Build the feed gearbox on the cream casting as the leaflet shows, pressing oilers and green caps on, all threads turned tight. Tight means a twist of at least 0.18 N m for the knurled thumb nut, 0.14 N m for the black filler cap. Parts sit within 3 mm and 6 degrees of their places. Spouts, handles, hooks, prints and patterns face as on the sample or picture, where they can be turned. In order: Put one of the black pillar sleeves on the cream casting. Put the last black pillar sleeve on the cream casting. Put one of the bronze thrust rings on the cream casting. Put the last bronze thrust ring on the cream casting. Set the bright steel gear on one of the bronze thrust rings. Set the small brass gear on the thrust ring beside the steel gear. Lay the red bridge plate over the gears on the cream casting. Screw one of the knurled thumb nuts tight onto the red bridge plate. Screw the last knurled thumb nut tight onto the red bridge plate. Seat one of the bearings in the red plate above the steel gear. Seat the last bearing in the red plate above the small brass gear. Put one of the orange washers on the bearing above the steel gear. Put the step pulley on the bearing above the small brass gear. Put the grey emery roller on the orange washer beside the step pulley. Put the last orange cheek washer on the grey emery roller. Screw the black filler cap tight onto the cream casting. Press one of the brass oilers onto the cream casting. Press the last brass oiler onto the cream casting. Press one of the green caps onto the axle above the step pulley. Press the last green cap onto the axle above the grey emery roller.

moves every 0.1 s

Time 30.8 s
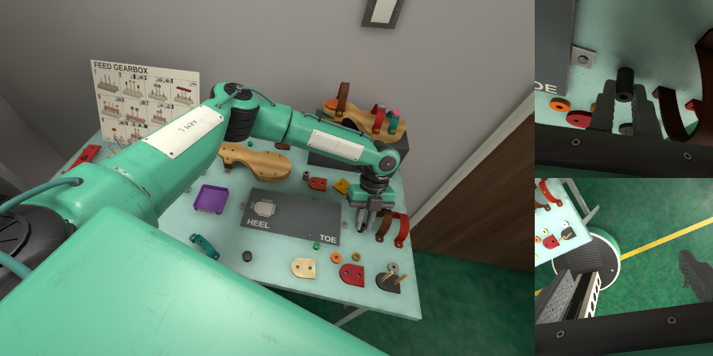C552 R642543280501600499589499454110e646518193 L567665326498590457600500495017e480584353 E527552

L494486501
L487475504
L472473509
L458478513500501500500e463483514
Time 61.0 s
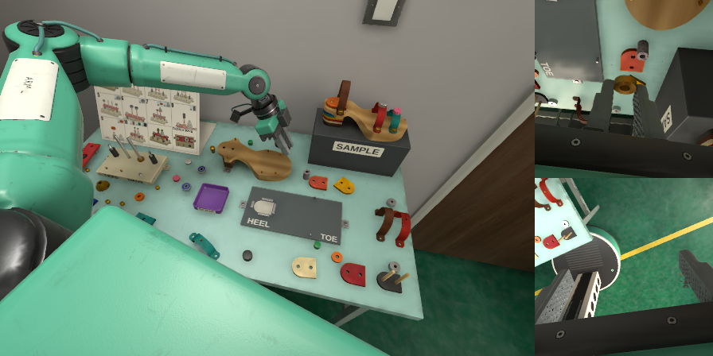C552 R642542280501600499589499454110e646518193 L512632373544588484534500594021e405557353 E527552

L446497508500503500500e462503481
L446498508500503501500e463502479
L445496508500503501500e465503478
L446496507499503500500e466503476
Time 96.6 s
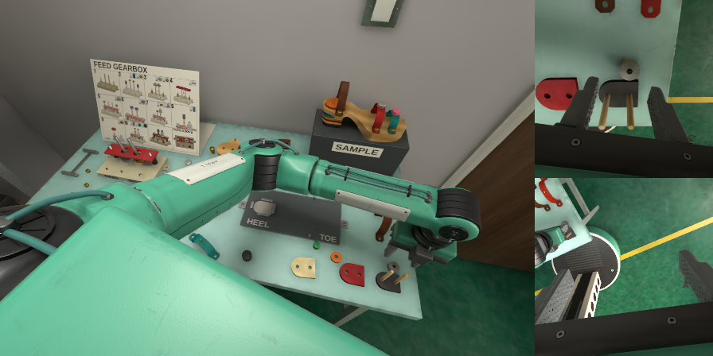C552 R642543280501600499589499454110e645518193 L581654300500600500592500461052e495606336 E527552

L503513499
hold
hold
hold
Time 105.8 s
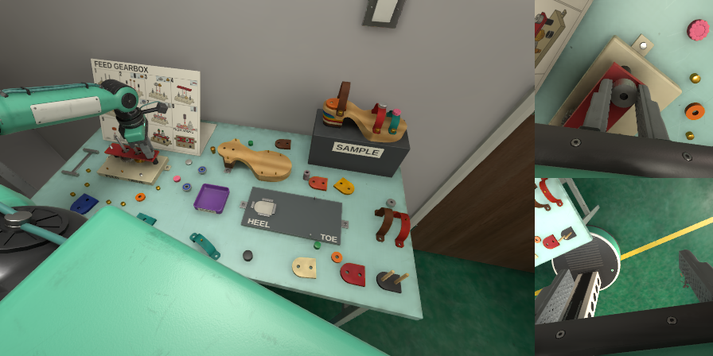C552 R643543280501600499589499454110e647518193 L402653390500600500527500404025e360564314 E527552

L500503499500550500500
L500503499500550500500
L500503499500550500500
L500503499500550500500
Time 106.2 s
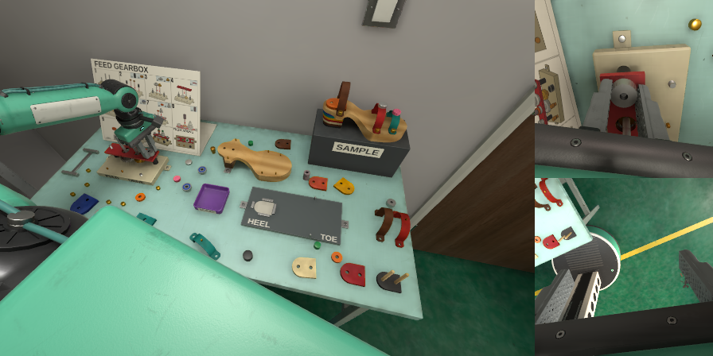C552 R643543280501600499589499454110e647518193 L402653390500600500447500415025e360564314 E527552

L500503499500550500500
L500503499500550500500
L500503499500550500500
L500503499500550500500
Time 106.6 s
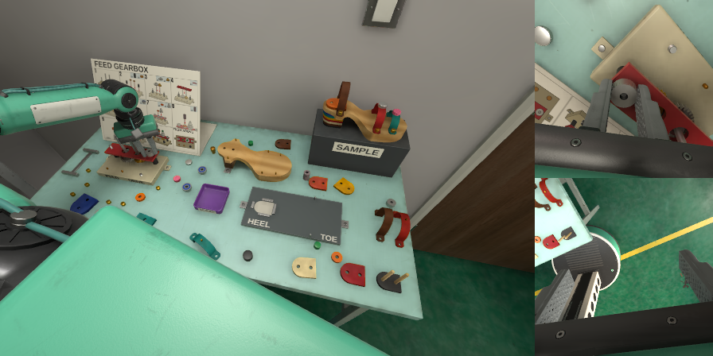C552 R643543280501600499589499454110e647518193 L402653390500600500404500473025e360564314 E527552

L500503499500550500500
L500503499500547500500
L500503499500530500500
hold
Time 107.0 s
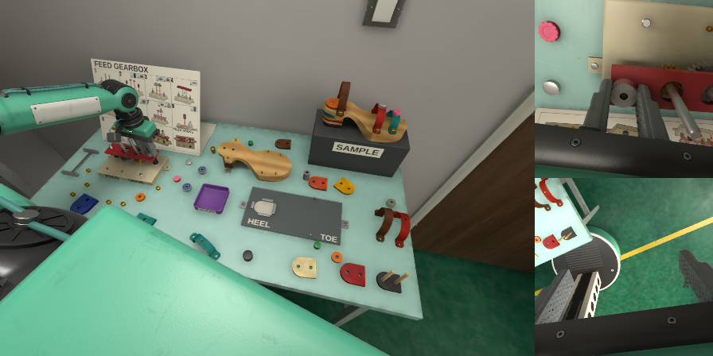C552 R643543280501600499589499454110e647518193 L402653390500600499406500533025e360564314 E527552

hold
hold
L500503499500501500510
L500503499500501500507
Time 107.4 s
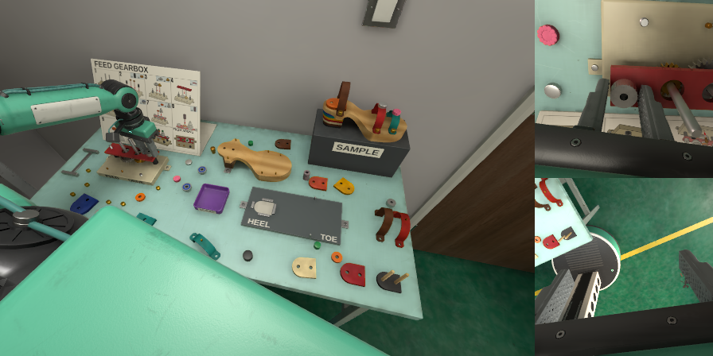C552 R643543280501600499589499454110e647518193 L402654390500600499406500535034e360564314 E527552

hold
hold
L500497498501487500500
L500497498501465500500
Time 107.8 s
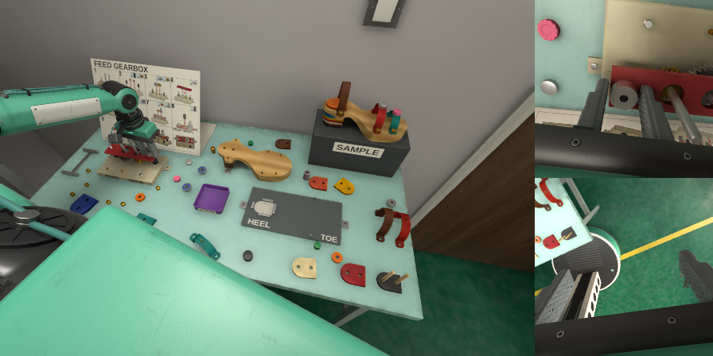C552 R643542280501600499589499454110e647518193 L402654389500600500402500521032e360564313 E527552

L500497499500450500500
L500498499500445500500
L500498500500444500500
L500497500500445500500
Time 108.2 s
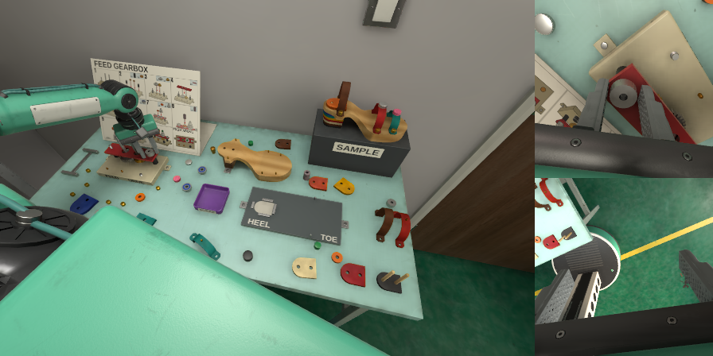C552 R643542280501600499589499454110e647518193 L402653389500600500418500443032e360564313 E527552

L501497499500445500500
L500498498500444500500
L500499499500444500500
L500499499500444500500
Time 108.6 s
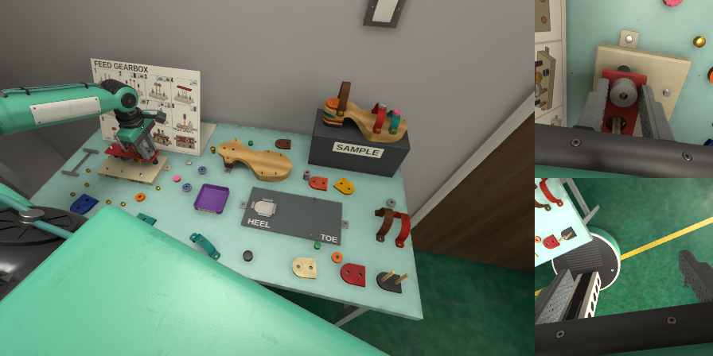C552 R643542280501600499589499454110e647518193 L402653389500600500487500401032e360564313 E527552

L500499499500445500500
L500499499500445500500
L500499499500444500500
L500499499500445500500
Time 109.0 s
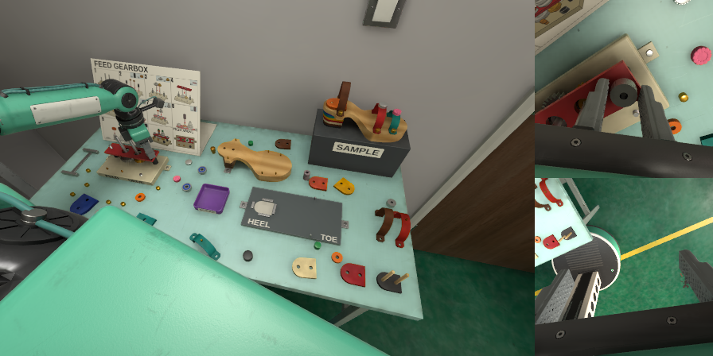C552 R643542280501600499589499454110e647518193 L402653389500600500564500424032e360564313 E527552

L500499499500445500500
L500499499501444500500
L500499499501444500500
L500499499500445500500
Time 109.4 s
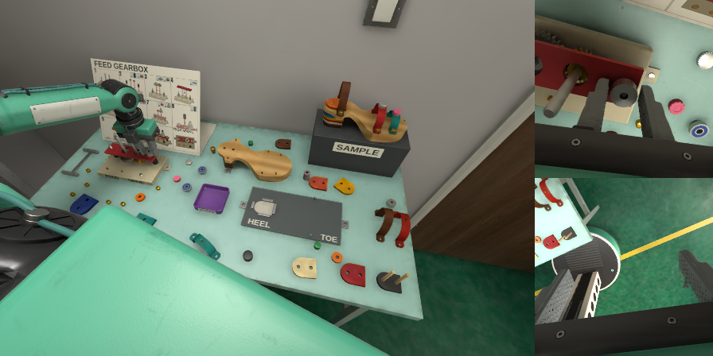C552 R643542280501600499589499454110e647518193 L402653389500600500600500496032e360564313 E527552

L500499498500445499500
L500499499500444499500
L500498499500444500500
L500499499500445500500
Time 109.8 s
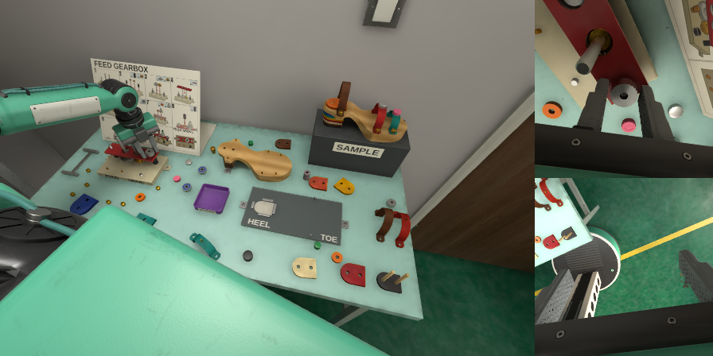C552 R643542280501600499589499454110e647518193 L402653389500600500577500564032e360564313 E527552

L500499499500445500500
L500499499500444500500
L500499499500444500500
L500499499501445500500
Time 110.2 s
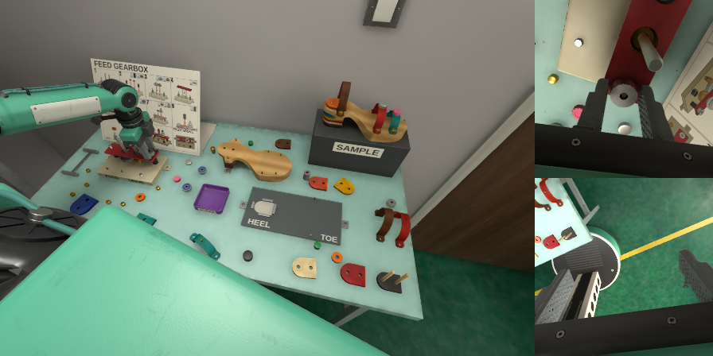C552 R643542280501600499589499454110e647518193 L402653389500600499504501600032e360565313 E527552

L500499499501445500500
L500499499500444500500
L500499499500456500500
L500499498500479500500
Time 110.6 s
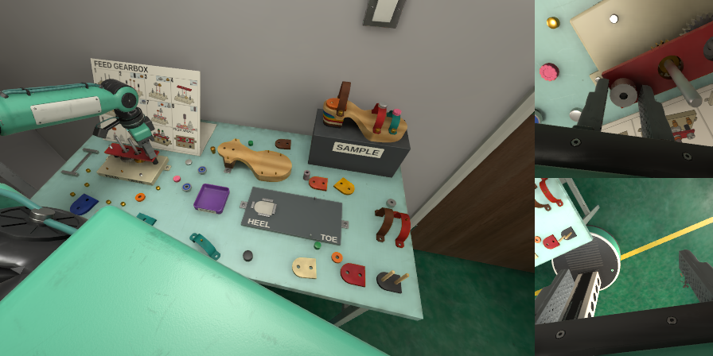C552 R643542280501600499589499454110e647518193 L402653389500600499432500573032e360565313 E527552

hold
hold
L500499499500500500482
hold
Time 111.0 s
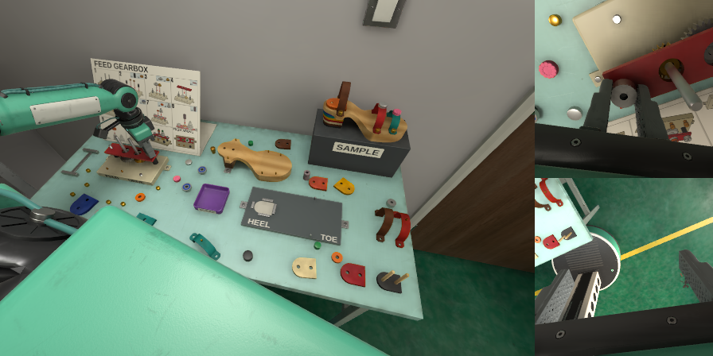C552 R643542280501600499589499454110e647518193 L402653389500600499431501572024e360565313 E527552

L501499499
hold
L501499499500513500500
L501499499500535500500
L501499499500550500500
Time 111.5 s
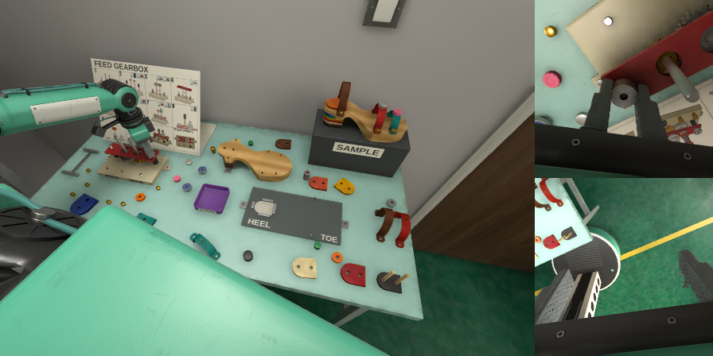C552 R643542280501600499589499454110e647518193 L402653389500600499450500587023e360565313 E527552

L501499499500554500500
L501499499500555500500
L501499499500556500500
L501499499500557500500
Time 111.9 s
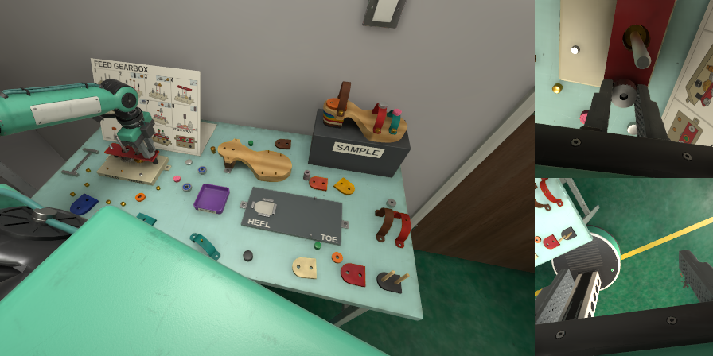C552 R643542280501600499589499454110e647518193 L402653389500600500529500596023e360565313 E527552

L501499498500556500500
L501499498500556500500
L501499498500555500500
L501499498500555500500
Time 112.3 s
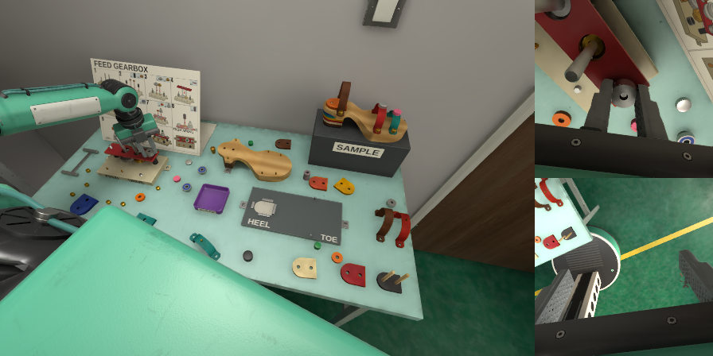C552 R643542280501600499589499454110e647518193 L402653389500600500590500543023e360565313 E527552

L501499498500556500500
L500499498500556500500
L500499498500556500500
L500499498500555500500
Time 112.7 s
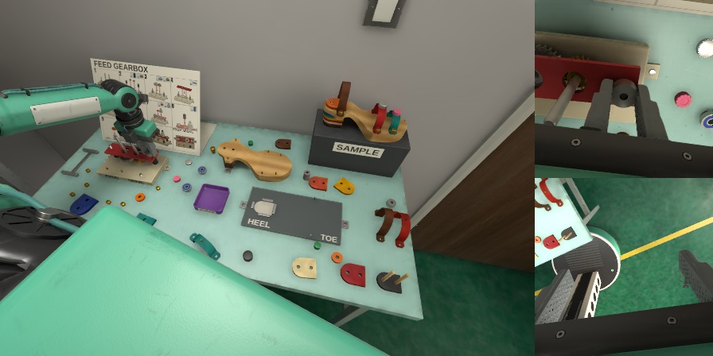C552 R643542280501600499589499454110e647518193 L402653389500600500596500471023e360565313 E527552

L500499498500556500500
L500499498500555500500
L500499498500556500500
L500499498500556500500
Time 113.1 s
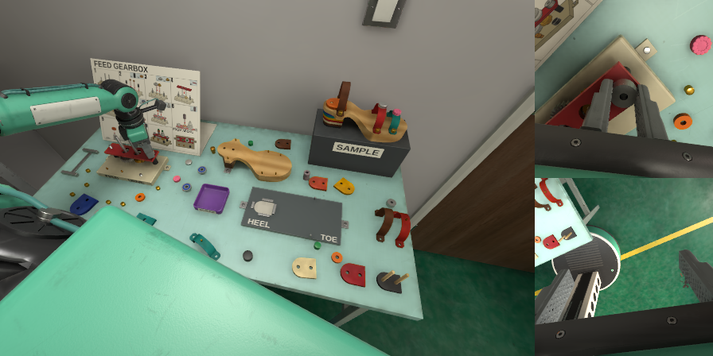C552 R643542280501600499589499454110e647518193 L402653389500600500534500406023e360565313 E527552

L500499498500556500500
L499499499500556500500
L499499499500555500500
L499499499501555500500
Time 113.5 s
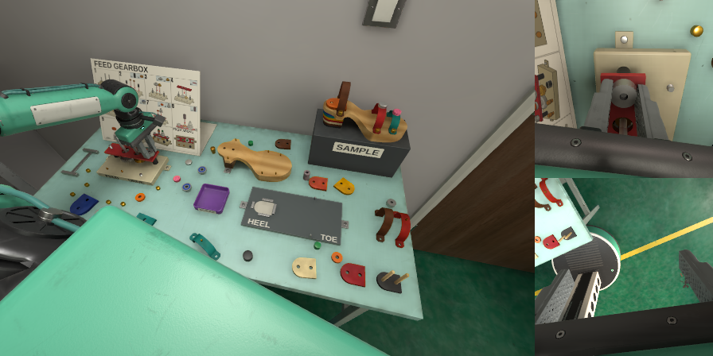C552 R643542280501600499589499454110e647518193 L402653389501600499453500412023e360565313 E527552

L499499499501555500500
L500499499500556500500
L500499499500556500500
L500499499501556500500
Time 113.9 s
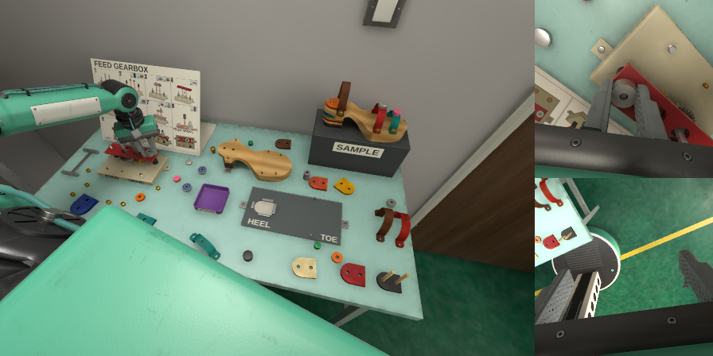C552 R643542280501600499589499454110e647518193 L402653389500600499403500475023e360565313 E527552

L500499499501555500500
L500499499500543500500
L500499499500521500500
hold
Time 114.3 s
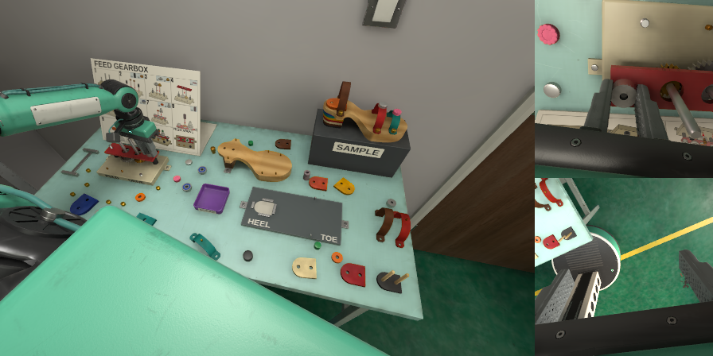C552 R643542280501600499589499454110e647518193 L402653389500600499406500534023e360565313 E527552

hold
L500499499501500500510
L500499499501500500509
L500499499500500500500
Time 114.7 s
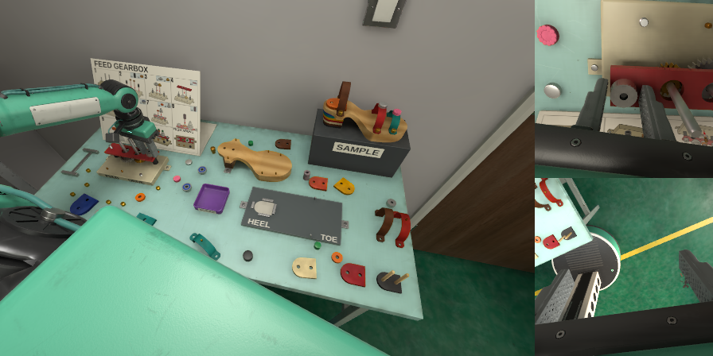C552 R643542280501600499589499454110e647518193 L402653389500600500406500535032e360565313 E527552

hold
L500499499500496500500
L500499499500477500500
L500499499500456500500
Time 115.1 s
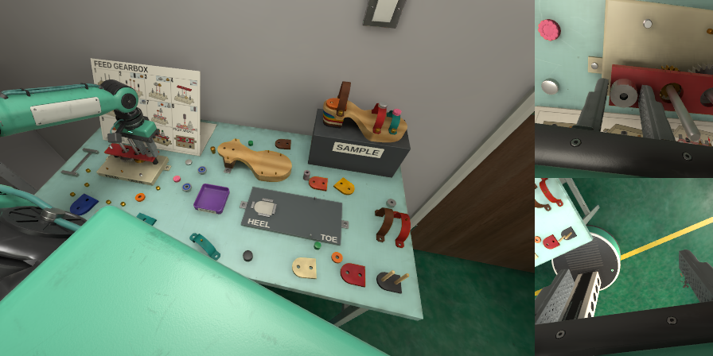C552 R643542280501600499589499454110e647518193 L402654389500600500402500521032e360565313 E527552

L500499499500446500500
L500499499500445500500
L500498499500445500500
L500498499500444500500
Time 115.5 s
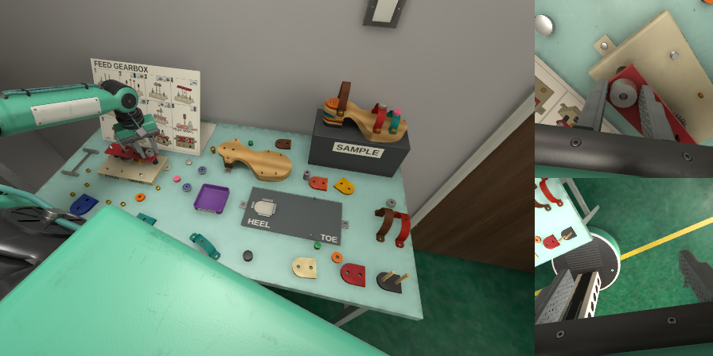C552 R643542280501600499589499454110e647518193 L402654389500600499418500443032e360565313 E527552

L500499499500444500500
L500499499500445500500
L500499499500445500500
L500499499500444500500
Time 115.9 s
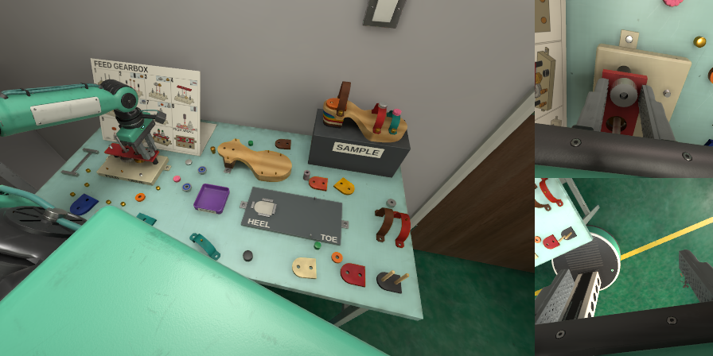C552 R643542280501600499589499454110e647518193 L402653389500600500487500401032e360565313 E527552

L500499499500444500500
L500499499500445500500
L500499499500445500500
L500499499500445500500
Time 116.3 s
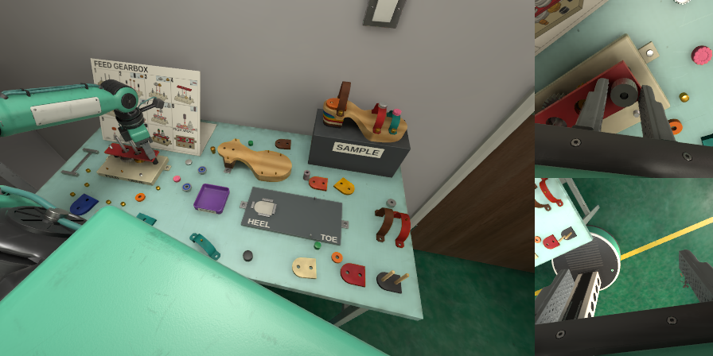C552 R643542280501600499589499454110e647518193 L402654389500600500565500424032e360565313 E527552

L500499499500445500500
L500499499500444500500
L500499498500445500500
L500499498500444500500
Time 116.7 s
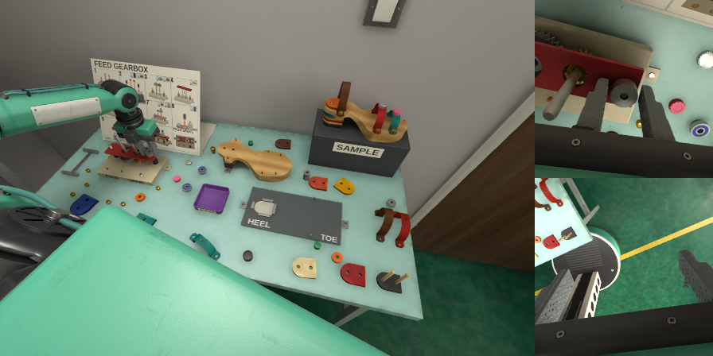C552 R643542280501600499589499454110e647518193 L402654389500600500600500496032e360565313 E527552

L500498499501444500500
L500498499501445500500
L500499499500445500500
L501499499500444499500
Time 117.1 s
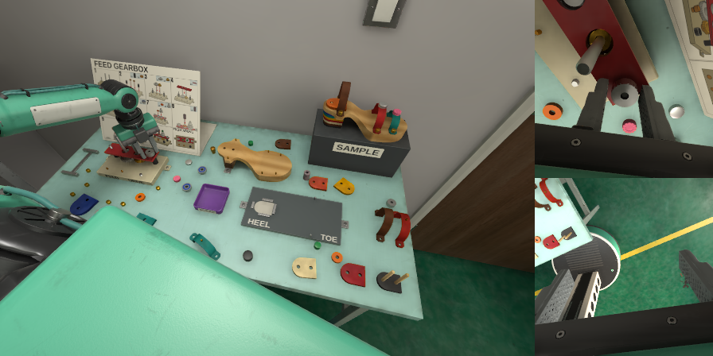C552 R643542280501600499589499454110e647518193 L402653389500600500570500571032e360565313 E527552

L501499499500445499500
L500499499500445500500
L500499499500444500500
L500499499500444500500
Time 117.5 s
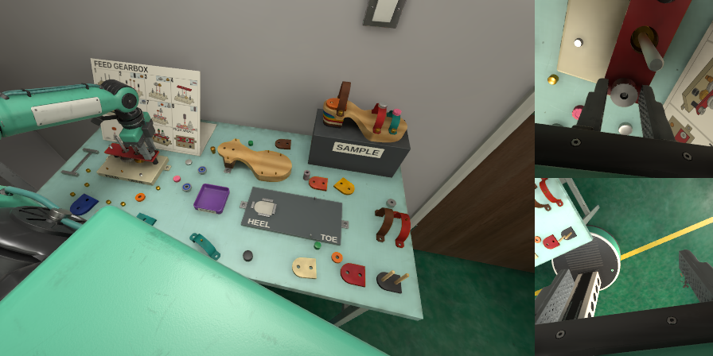C552 R643542280501600499589499454110e647518193 L402654389500600499494501600032e360566313 E527552

L500499499500444500500
L500499499500449500500
L500499499501468500500
L500499499501488500500
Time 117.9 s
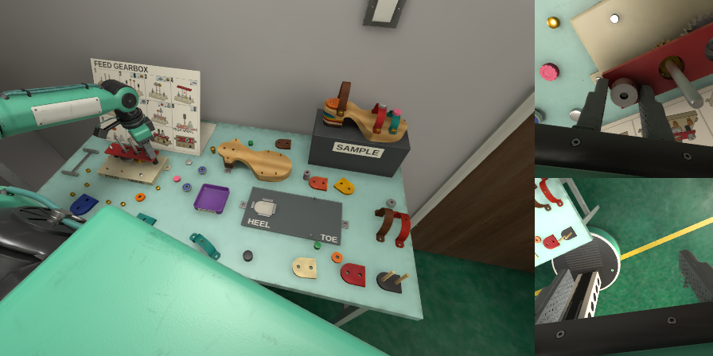C552 R643542280501600499589499454110e647518193 L402654389500600500432500573032e360566313 E527552

hold
L500498499500500500482
hold
hold
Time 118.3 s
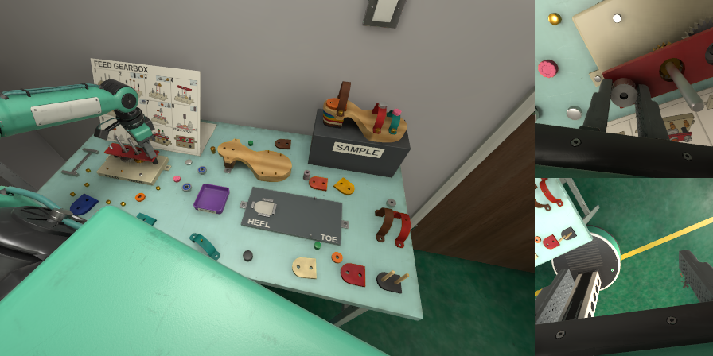C552 R643542280501600499589499454110e647518193 L402654389500600500430500572025e360565313 E527552

hold
L500499498500504500500
L500499498500523500500
L500499498500544500500
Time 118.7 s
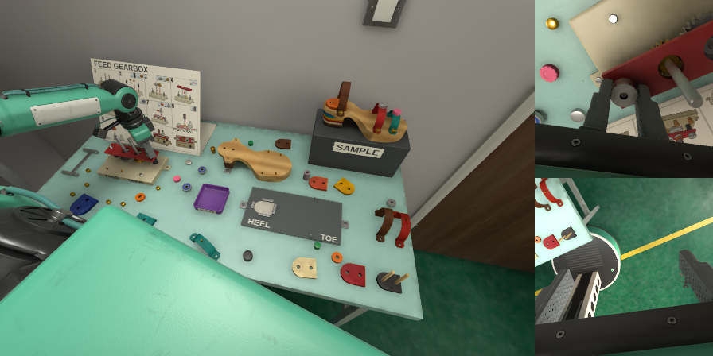C552 R643542280501600499589499454110e647518193 L402654389500600500441500581024e360565313 E527552

L500499499500554500500
L500499499500555501500
L500499499500556501500
L500499499500555500500
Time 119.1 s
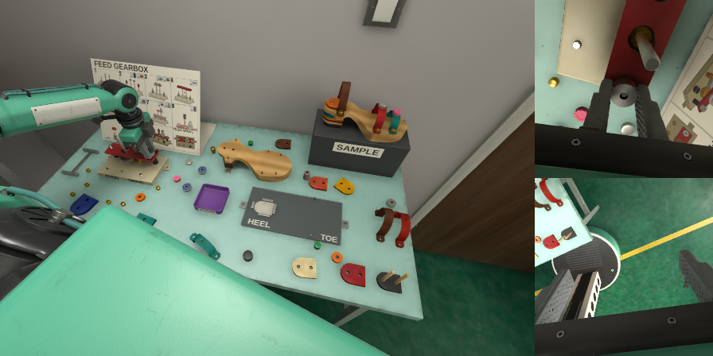C552 R643542280501600499589499454110e647518193 L402654389500600500520500598024e360566313 E527552

L500499499500555500500
L500499499500555501500
L500499499500556501500
L500499499500556500500
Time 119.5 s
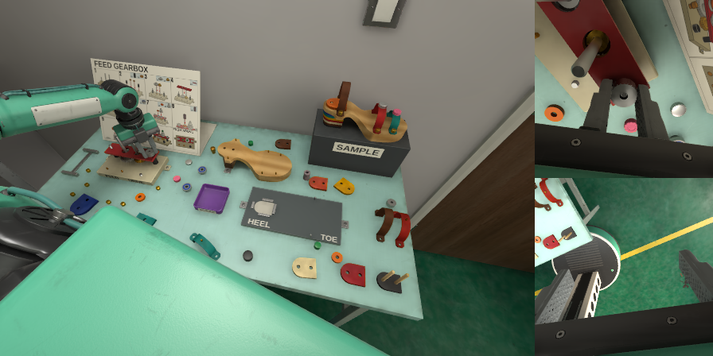C552 R643542280501600499589499454110e647518193 L402654389500600499585500552024e360566313 E527552

L500499499501556500500
L500499499501556501500
L500499499500556500500
L500499499501556500500
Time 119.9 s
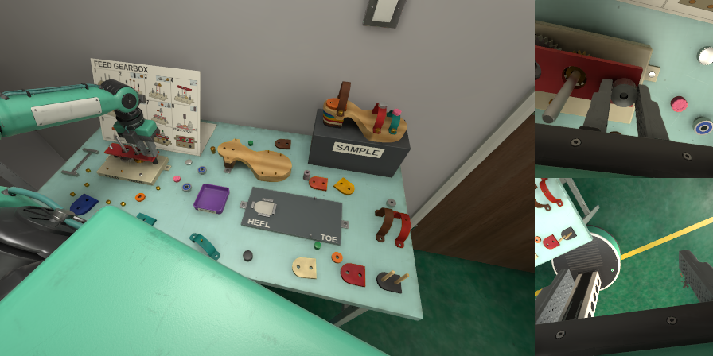C552 R643542280501600499589499454110e647518193 L402654389500600499596499471024e360566313 E527552

L500499499501555500500
L500499499500555500500
L500499499500556500500
L500499499501556500500
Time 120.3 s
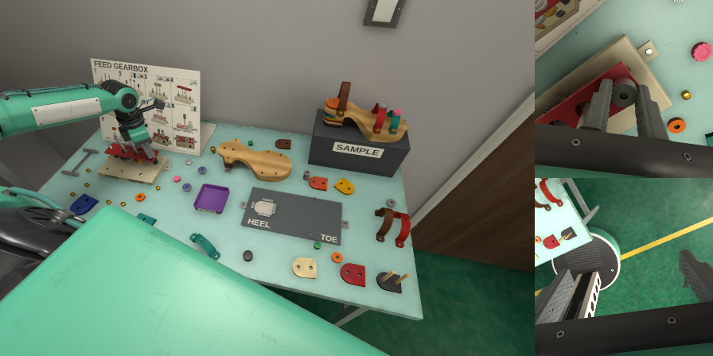C552 R643542280501600499589499454110e647518193 L402654389500600499543499410024e360566313 E527552

L500499499501555500500
L500499499500555500500
L500499499500555500500
L500499499501556500500
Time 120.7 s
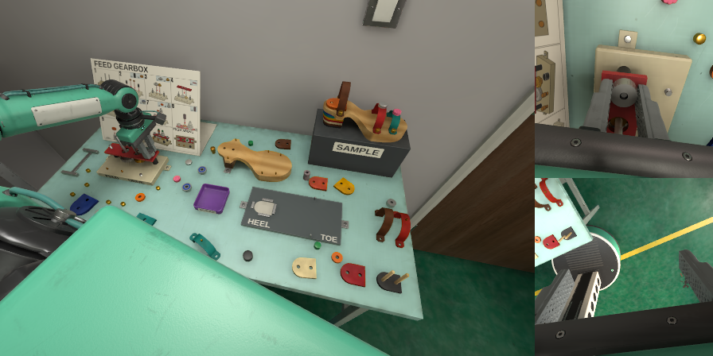C552 R643542280501600499589499454110e647518193 L402654389500600499463500407024e360566313 E527552

L500499499500556500500
L500499499500555500500
L500499499501555500500
L500499499500556500500
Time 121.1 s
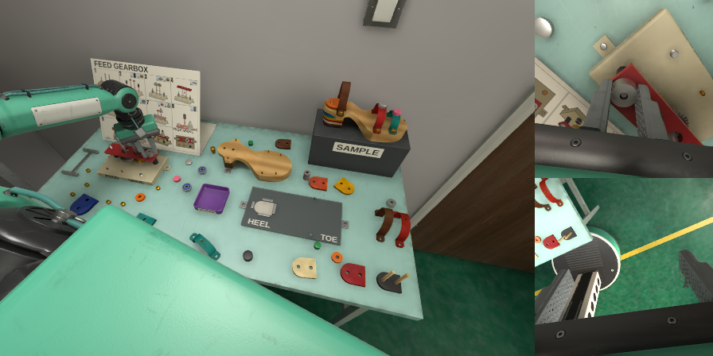C552 R643542280501600499589499454110e647518193 L402654389500600500406500465024e360566313 E527552

L500499498500556500500
L500499498500552500500
L500499498500533500500
hold
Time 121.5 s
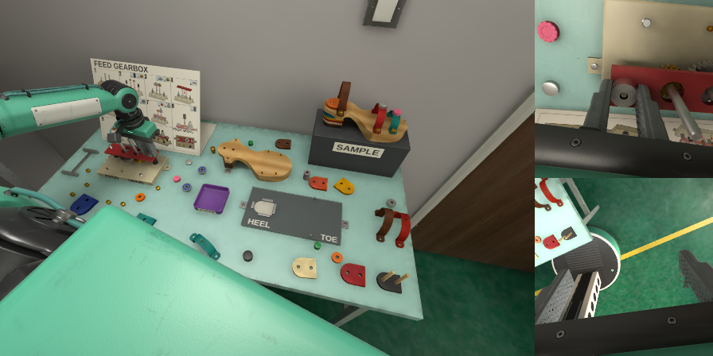C552 R643542280501600499589499454110e647518193 L402654389500600500406500533024e360566313 E527552

L500499499500502500500
hold
hold
L500499498500500500510
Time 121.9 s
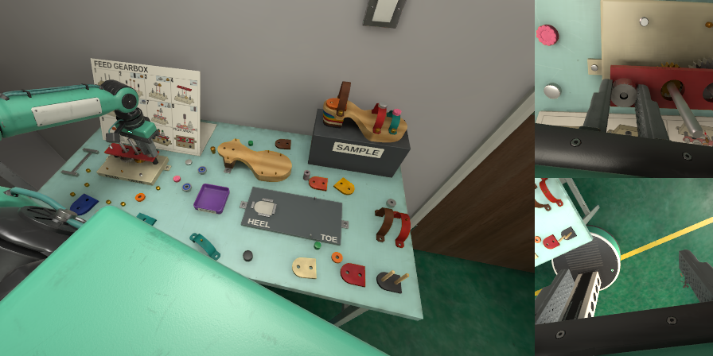C552 R643542280501600499589499454110e647518193 L402654389500600500406500535024e360566313 E527552

L500499498500500500508
hold
hold
L500499499500496500500
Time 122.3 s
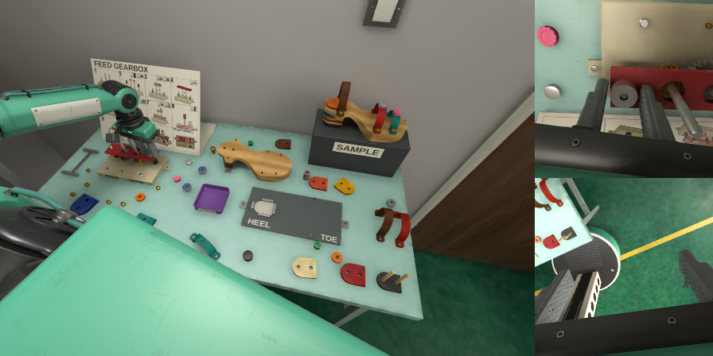C552 R643542280501600499589499454110e647518193 L402654389500600499406500534032e360566313 E527552

L500499500500476500500
L500499499500456500500
L500499499501447500500
L500498499501444500500
